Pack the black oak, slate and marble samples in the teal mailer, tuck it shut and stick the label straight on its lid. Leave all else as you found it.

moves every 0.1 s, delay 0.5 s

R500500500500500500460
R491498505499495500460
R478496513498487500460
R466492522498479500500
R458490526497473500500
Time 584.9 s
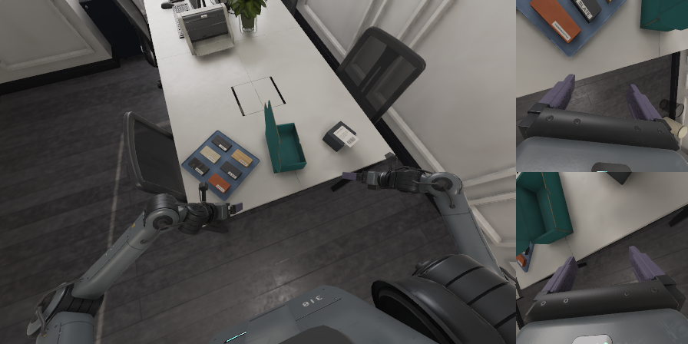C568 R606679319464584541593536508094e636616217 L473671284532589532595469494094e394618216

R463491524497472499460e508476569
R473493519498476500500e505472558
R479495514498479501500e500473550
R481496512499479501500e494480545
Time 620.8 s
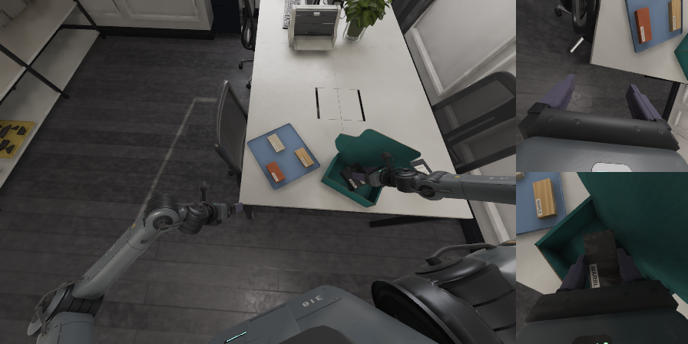C568 R621691327476584548590500544054e647560265 L473671284532589532595469494094e394619216

R500503500
hold
hold
R500500499
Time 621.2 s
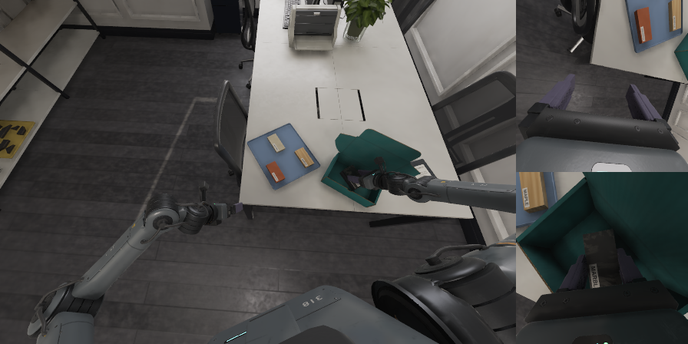C568 R621700327476584549590500544054e648571264 L473671284531589532595469494094e394619216

hold
hold
R500487500500500500470
R497476501501499500500
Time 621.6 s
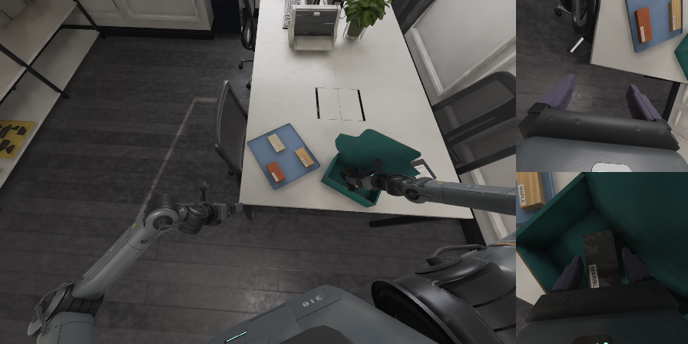C568 R620701327476584549590500544070e647574263 L473671284532589532595469494094e394619216

R487475504502496501500
R473481506504492503500
R461483508506488505500
R455484510506485507500
R455484510505484507500
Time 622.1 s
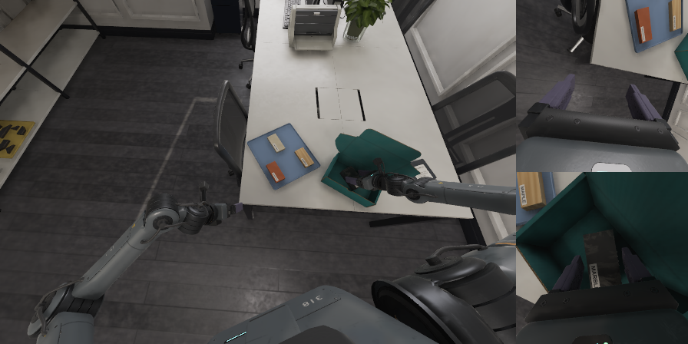C568 R620697327476584549590500544070e648568264 L473671284531589532595469494094e394619216

R457485510505483507500
R458486508505483507500
R460487507504483507500
R460488507504483506500
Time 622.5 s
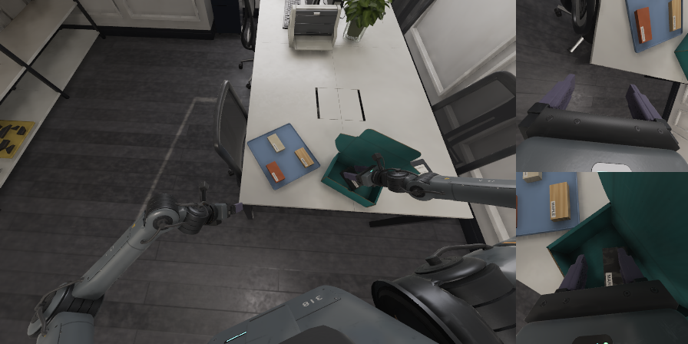C568 R610690329467580550584501554049e647566265 L473671284531589532595469494094e394619216

R458487507504483506500
R455486506504483506500
R454486505505484506500
R459489504505487505500
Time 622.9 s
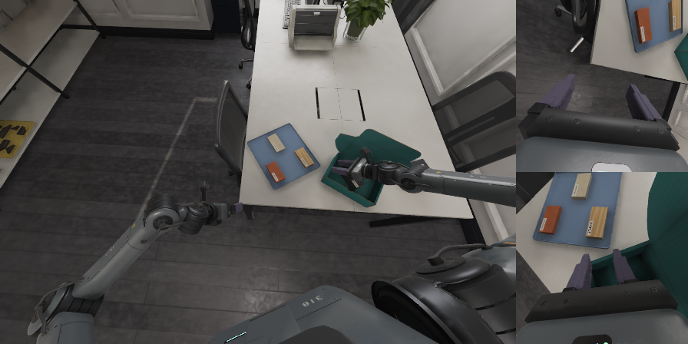C568 R590683334447571545568504574040e647570265 L473671284531589532595469494094e394619216

R467492503504491503500
R482495501503495502500
hold
R501501499
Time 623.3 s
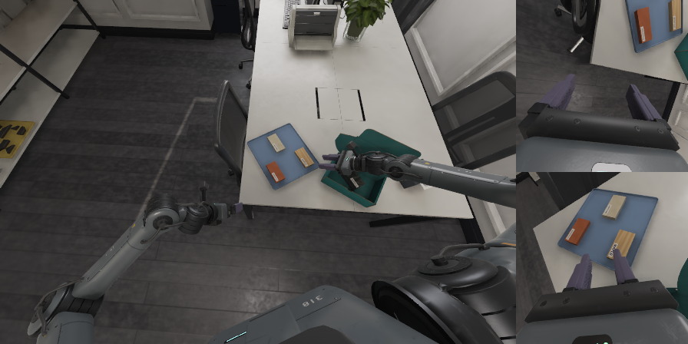C568 R572677337430563533546504589040e646578265 L473671284531589532595469494094e394619216

hold
hold
hold
B500499497
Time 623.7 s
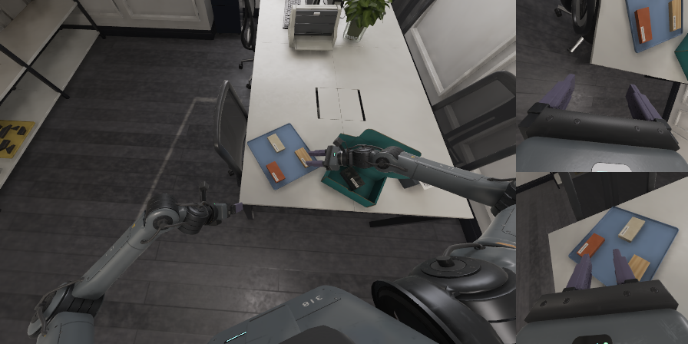C568 R557673338422557526532500595040e643586267 L473671284531589532595469494094e394619216

B500498490
B500497479
B500496468
B500494458
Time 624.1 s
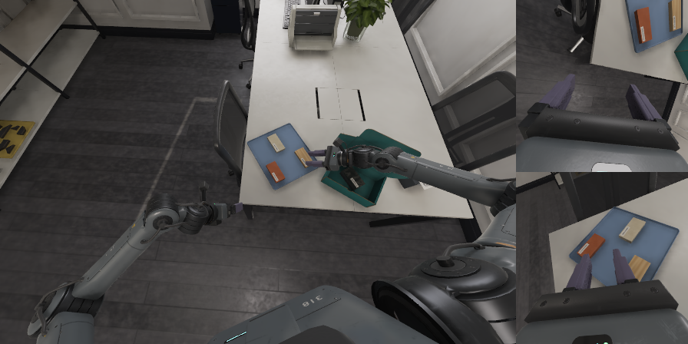C568 R558674338422557526532500595040e643586267 L473671284531589532595469494094e394619216

B500492449
B499491441
B498491435
B497490429
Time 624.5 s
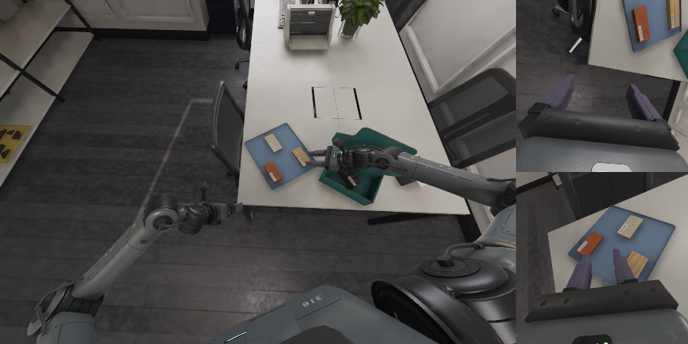C568 R558674338422557526532500595040e643586267 L473671284531589532595469494094e394619216

B498489425
B499489423
B499488422
B499488423
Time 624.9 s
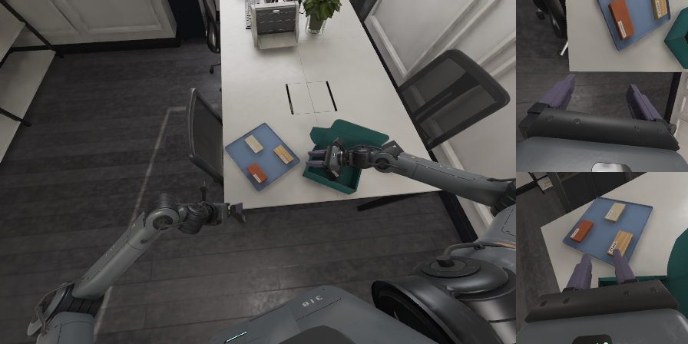C568 R558674338422557526532500595040e643586267 L473671284532589532595469494094e394619216

B500489426
B500490430
B500490435
B500491441
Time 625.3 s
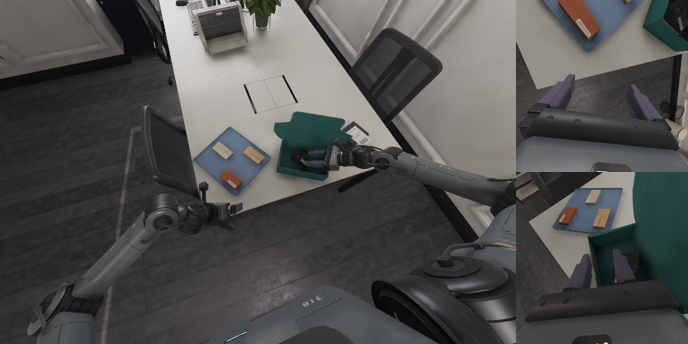C568 R558674338422557526532500595040e643586267 L473671284532589532595469494094e394619216

B500493449
B500494459
B500495469
B500497479
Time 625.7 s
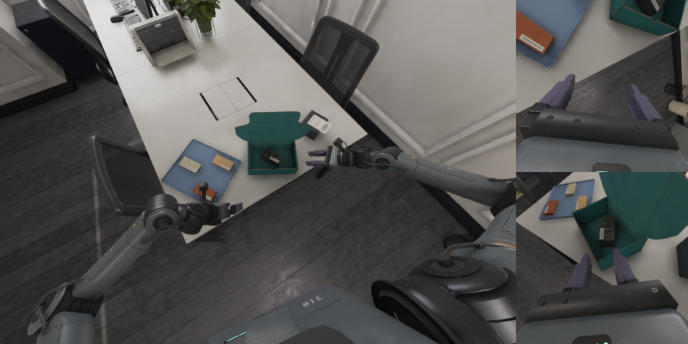C568 R558674338422557526532500595040e645586264 L473671284531589532595469494094e395619219

B500499490
hold
hold
hold
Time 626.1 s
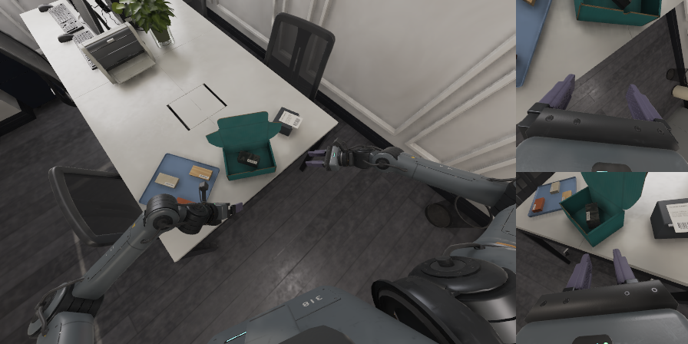C568 R558674338422557526532500595040e643586267 L473671284532589532595469494094e394619216

hold
hold
hold
R491495508 L493497511503503500460
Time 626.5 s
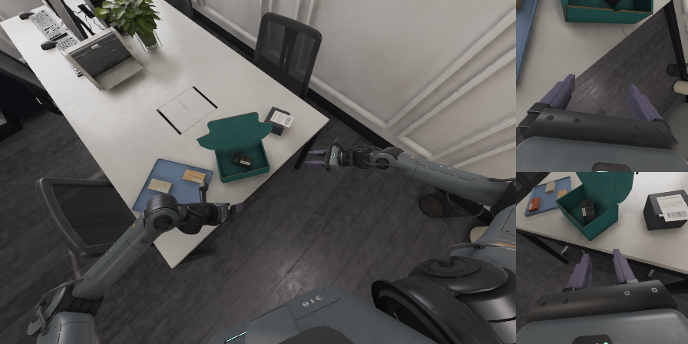C568 R558674338422557526532500595040e643586267 L473671284531589532595469494094e394619216

R482491517 L485495523506507500460
R473487526 L477492534509509501460
R468486530 L474491540511511501500
R467486532 L475490543512512500460
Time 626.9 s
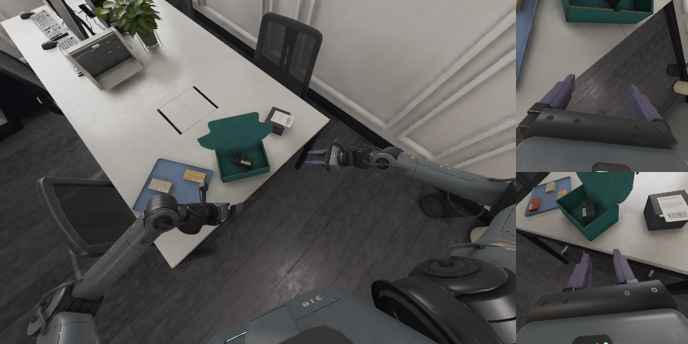C568 R558674338422557526532500595040e643586267 L473671284532589532595469494094e394619216

R467486533 L475490542513512500465
R467486533501499500500 L475491541513511500500
R468486532 L475490542513511500500
R469484532 L476490542513511500500
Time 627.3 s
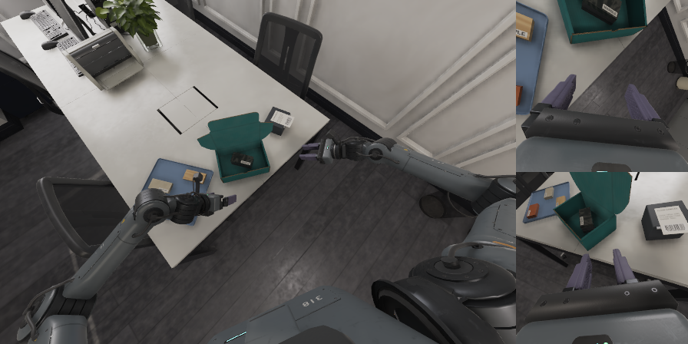C568 R549670346422557526532500595040e640591270 L466669295535586537594471480083e392616215

R471483531 L475490543513511500500
R476487524 L475490542514510500500
R482492516499501500500 L476490542514509500500
R491496507 L476491541514508501500
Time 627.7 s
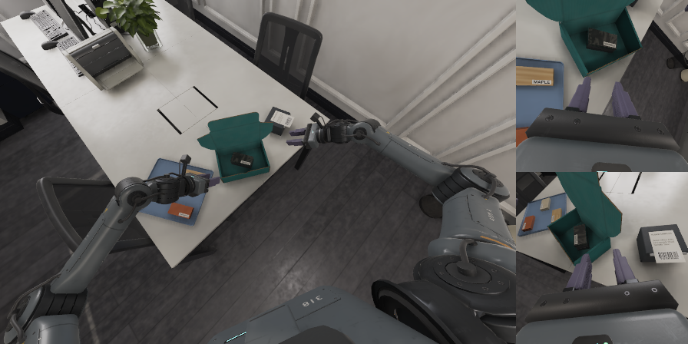C568 R533663362422557526531499595040e626602282 L453664316543577547587477456041e389612218

R497499502 L477491540513507501500
L482493533511505501500
L488496525508502501500
L494499513504501500500
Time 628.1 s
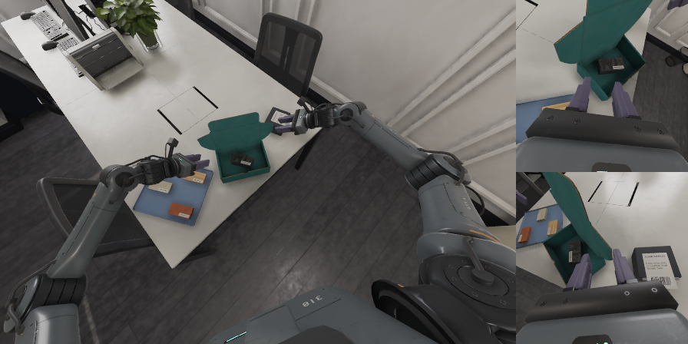C568 R523657372422557526531499595040e617604290 L444660333550568553580487441041e390609223

hold
hold
hold
hold
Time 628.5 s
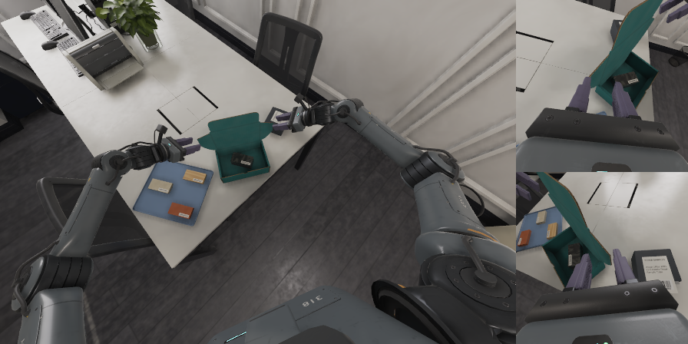C568 R521657374422557526532500595040e614604292 L434657350555558560574500433041e394605234

hold
hold
hold
hold
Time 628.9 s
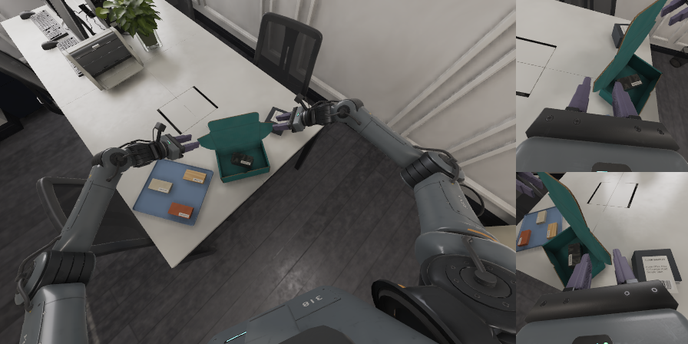C568 R521657373422557526532500595040e614604292 L434657351556557560574500432041e395605235

R490507503 L507508508
R480514506 L514515515
R478515508 L516515517
R481513508500500499500 L514513516
R483513505 L513513514
R485512504500501500491 L511513511500498501490
R492508500500507500500 L507507504500493500500
R499503495500513500484 L503503496500487500483
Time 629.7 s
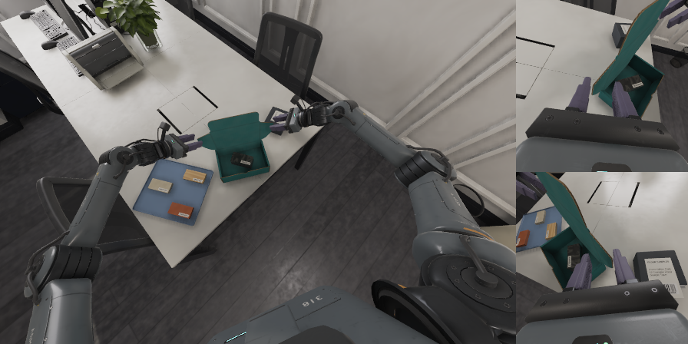C568 R517660375422557526532500595040e610606294 L437660354556557560574500432041e398605238

R502501491500517500500 L502502491500483500500
R501501491501518500490 L504501490500482500482
R500501490501518501500 L505501492501482499500e500523475
R501501491501519502500 L504501492502481499497
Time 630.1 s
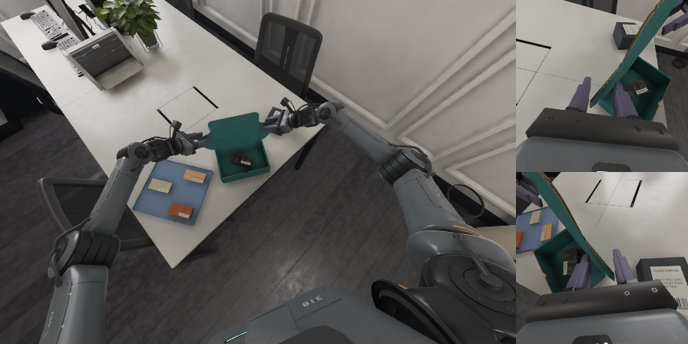C568 R509666378423557527533500594040e602609296 L443666361554557562575500434041e405608244

R500501489501519502500 L506501491502481499500
R499502489502518501492 L506502491502482500492
R498503489502518502492 L507503491502482500500
R500504489502519502495 L504504491502481500497
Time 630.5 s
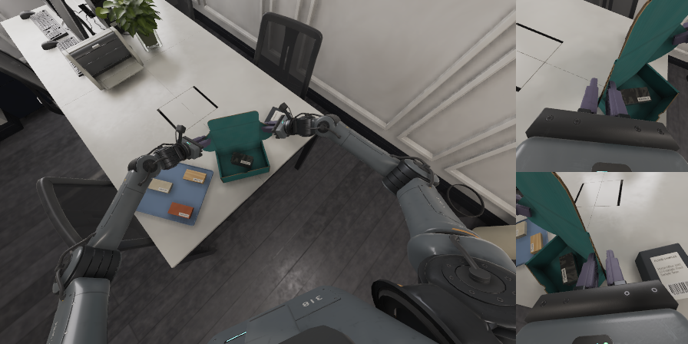C568 R509666375430557543552500585016e607613290 L444666358540557572587500451017e403614235

R500505487502518501495 L505505489502481500500
R501507488502519501500 L505507489502481500500
R501508488501519501500 L506509489502481499500
R500510487501518501500 L506511488502481500500
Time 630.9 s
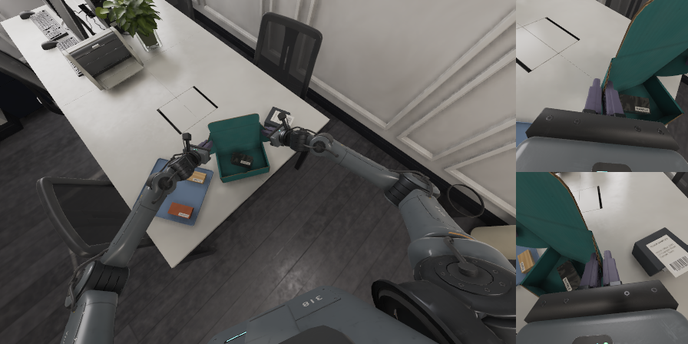C568 R508666370443555562574500568009e610619282 L447667354520555581597500476009e405623226

R500513485502517501500 L506513487503483500500
R500515484503514501500 L507515486504486501500
R501518484504508501500 L506518485505492502500
R502520485506502501500 L505519485506497502500
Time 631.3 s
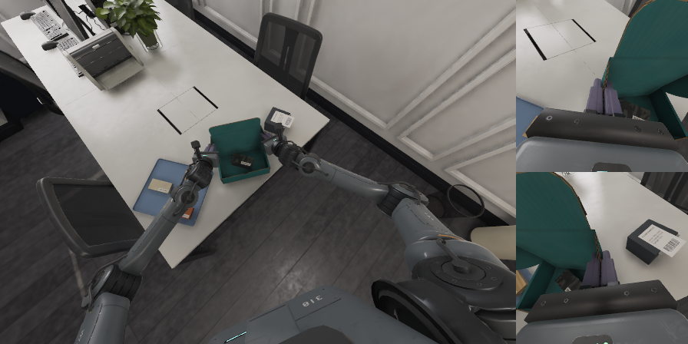C568 R507667365461550577589499545007e606626277 L451667350497551586600501503007e410629223

R503521486508500501500 L504521486507499503500
R502521488509500501500 L503521488509500504500
R502521490510499501500 L502521490510501504500
R501521491510499501500 L502521492509501504500
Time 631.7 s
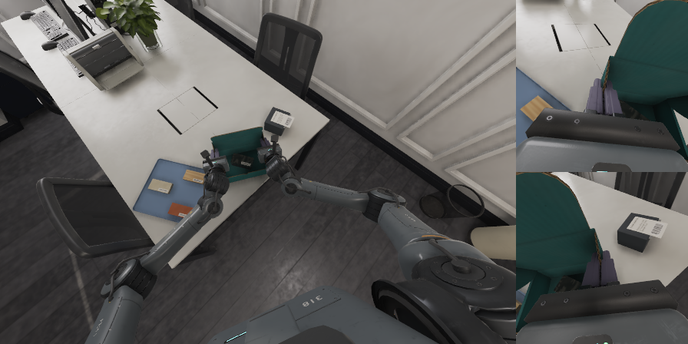C568 R508672358481544588598501521007e595633274 L454672344474545586596499529007e419633226

R501522493509499500500 L502521493509501504500
R501520494508498500500 L501519495508501504517
R500513497505498500500 L501512497505501503500
R499506499
